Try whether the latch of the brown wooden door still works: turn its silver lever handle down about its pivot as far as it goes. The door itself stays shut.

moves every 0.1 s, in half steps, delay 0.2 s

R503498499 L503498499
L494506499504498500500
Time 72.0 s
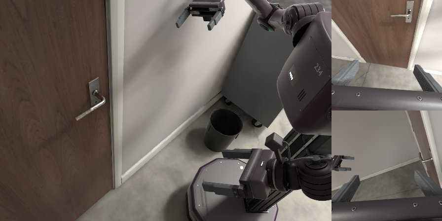C552 R539635442452518414424540551110e636662512 L548647322428561532554520582110e642652269

L480514495513492501500e519502504
L466524494521488500500e531494502
L455530495528484500460e530494501
L449534496531482499460e515502502
L447534500531482499460e502506504
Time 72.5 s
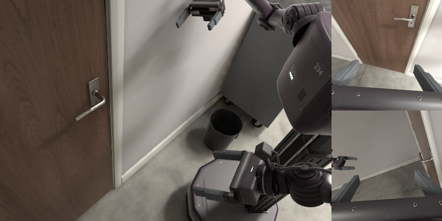C552 R539635442452518414424540551110e636662512 L539653321425556535545505589110e647652269

L445532503532482497460
L445532508532480497460
L446532513532480497469
L447530516532482497500
L447528520533482496500
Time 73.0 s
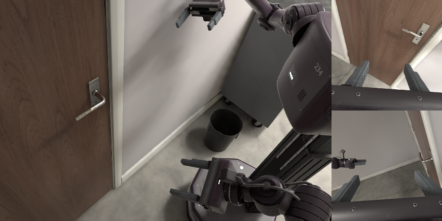C552 R539635442452518414424540551110e636662512 L523662323420548536528476593065e644652269

L444528525531480495500
L444526530531480495500e446530513
L445524535531480495500e444554530
L446524543530480492500e439564541
L446522550528480491500e436566551
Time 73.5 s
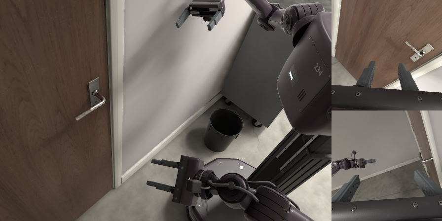C552 R539635442452518414424540551110e636662512 L507671331416543534509449586045e632658271

L446520559528480491500
L444518565528480491500
L445516572527478490500
L446516578526478487500
L447512585523478488500
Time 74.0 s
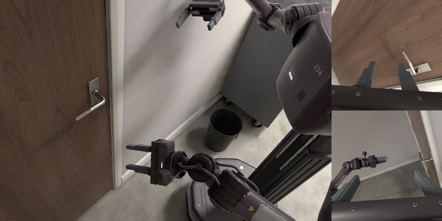C552 R539635442452518414424540551110e636662512 L493676345414543529489430571045e615674287

L450508591523478488500
L453506593520478489500
L456504592518478489500
L462500586515480490500
L470498577512482491500
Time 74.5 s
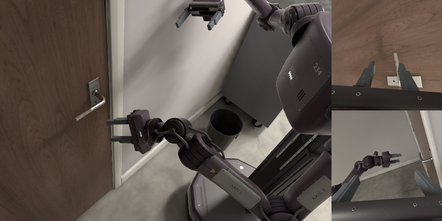C552 R539635442452518414424540551110e636662512 L478680369415548520467421551045e597679309

L478498559508486493500
R504498498 L485498542506490497500
L493496524505494499500
hold
hold
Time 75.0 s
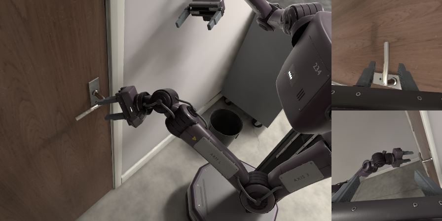C552 R539635442452518414424541551110e636662512 L472681384416552514457419540045e587676322

hold
hold
hold
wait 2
L504496498
hold
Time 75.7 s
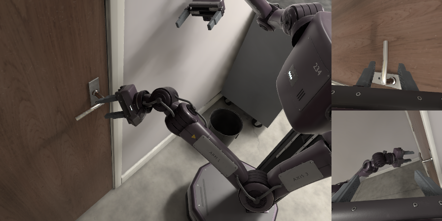C552 R539635442452518414424541551110e636662512 L472680385416552514457419540045e587676322

hold
L499502497
L481512501
L463524504
L452532507e477484533
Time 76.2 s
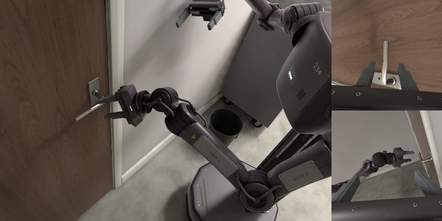C552 R539635442452518414424540551110e636662512 L469682385416552514457419540045e586675323

L448534507
L452532507
L460524505
L471516502
L481512501
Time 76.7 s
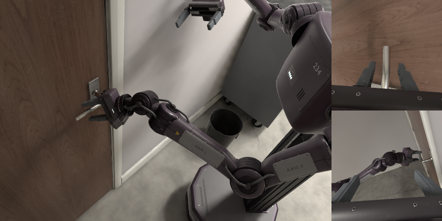C552 R539635442452518414424540551110e637662512 L456691387416552514457419540045e580670331

L493506500
hold
hold
L502498497500500500460
L502498497500500500460
L503498499500500500460
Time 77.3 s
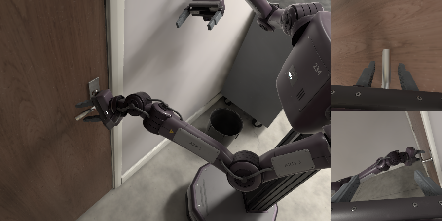C552 R539635442452518414424540551110e637662512 L454692387416552514457419540045e578669333

L503498499
L503498499500500500460
L504496498500500500472
hold
hold
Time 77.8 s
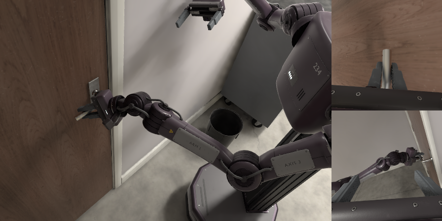C552 R539635442452518414424540551110e637662512 L454692387416552514456419540017e578669333

L501496498
hold
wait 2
L502504501506502497500
L501512503513502489500
L502520504519504483500
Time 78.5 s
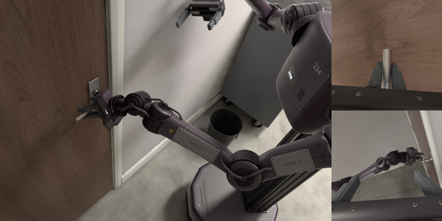C552 R539635442452518414424540551110e637662512 L454692387417553514455419539016e578668334

L504526505523502481500
L506528506524500479500
L508528507525500477500
L509528508525500477500
L508528509525500477500
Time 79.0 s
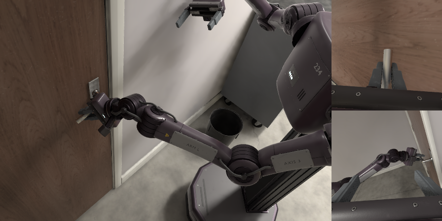C552 R539635442452518414424540551110e636662512 L455698389428564528440423521016e577667338

L510528510525502477500
L512526511525502477500
L514526512525500477500
L515524513522500478500
L514520512520500481500
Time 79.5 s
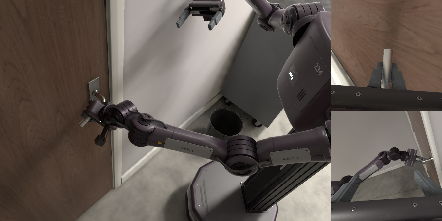C552 R539635442452518414424540551110e637662512 L457703391441569542426433506016e574662343

L514518512516500484500
hold
L508510507503500495500
hold
hold
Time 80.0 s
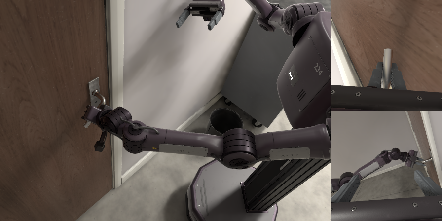C552 R539635442452518414424540551110e636662512 L459705393449569551419442498016e571658344

L501502498492500507500
R501500498 L495496493479500516500
L493490489474500522500
L491486488473500523500
L493484489472500525500
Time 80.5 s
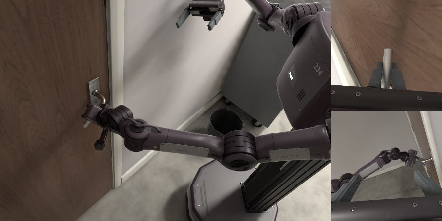C552 R539635442452518414424540551110e637662512 L457704392443570544424435504016e574662343

L492482491471500527500
L493482492472500525500
L493480492472502525500
L495480493472502525500e506510485
L497478494473500526500
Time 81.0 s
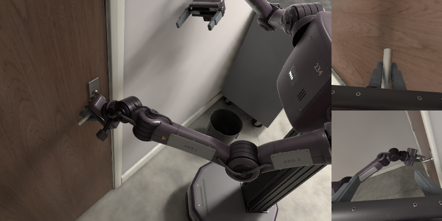C552 R539635442452518414424540551110e636662512 L455697389427563526441423523016e577667337

L496482495478500522500
R503498499 L498486496481502517517
L499494497489502512500
hold
hold
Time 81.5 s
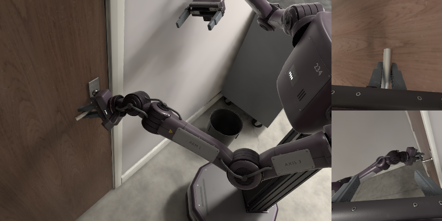C552 R539635442452518414424540551110e636662512 L454693388417553515455420539016e578669333

hold
hold
L506496497500500500512
L523486492
L541474489
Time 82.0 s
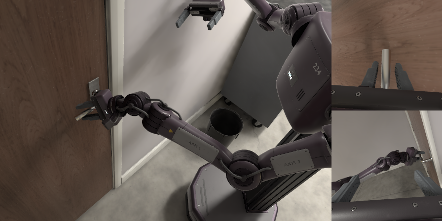C552 R539635442452518414424540551110e637663512 L453692388416552515457419540040e578669333

L560466484
L571460481500500500520
L576458479
L575460478
L573462477
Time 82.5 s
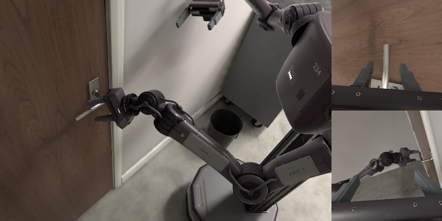C552 R539635442452518414424540551110e637663512 L470683384416552515457419540065e586676323

L571464476
L564470477
L549478480
L528488488
L510496494
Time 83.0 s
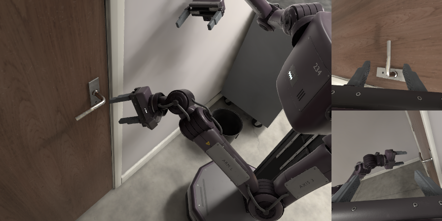C552 R539635442452518414424540551110e637662512 L486675379416552515457419540065e596681316

L502500497
hold
hold
hold
hold
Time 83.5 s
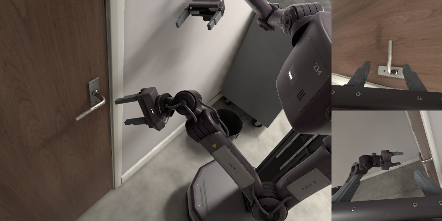C552 R539635442452518414424540551110e636662512 L488674378416552514457419540065e596681315

hold
hold
hold
hold
hold
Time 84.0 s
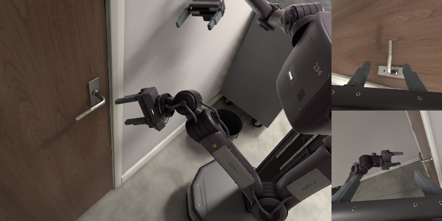C552 R539635442452518414424540551110e636662512 L488674378416552514457419540065e596681315

hold
hold
hold
hold
hold
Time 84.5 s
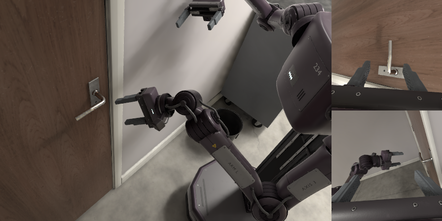C552 R539635442452518414424540551110e636662512 L488674378416552514457419540065e596681315

done
